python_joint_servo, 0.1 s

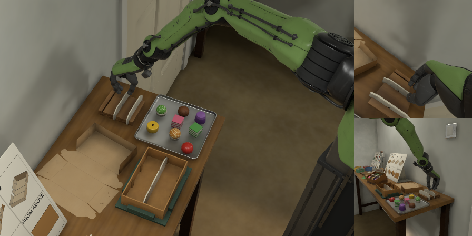R joints -63 70 55 2 130, 65 -746 871, -2 5 -100, 37 -93 -6, 18, tips 15 30 124, 23 63 126, 6 63 125, -10 40 66. Torso joints 829. Base. Camera 914 72 2074, -54 -39 -75, -65 75 8
arm.servo_j([-1.102, 1.215, 0.953, 0.036, 2.275])
arm.gripper.move(0.018)
arm.move_thumb(0.015, 0.030, 0.124)
arm.move_index(0.023, 0.063, 0.126)
arm.move_middle(0.006, 0.063, 0.125)
arm.move_ring(-0.010, 0.040, 0.066)
torso.move(0.829)
base.move(0.000, 0.000, 0.000)

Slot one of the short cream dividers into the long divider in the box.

arm.servo_j([-1.103, 1.213, 1.011, -0.085, 2.256])
arm.move_thumb(0.015, 0.031, 0.124)
arm.move_ring(-0.010, 0.041, 0.065)
